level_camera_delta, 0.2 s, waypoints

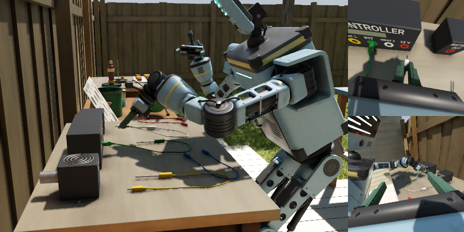R 72 124 1718, -19 7 -98, -98 -6 19, 110. L -188 353 1261, -66 75 -2, -3 0 100, 12. Base. Camera 1281, 0 25 97, 100 0 0

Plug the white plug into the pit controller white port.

L489510459500486501488 B500500500
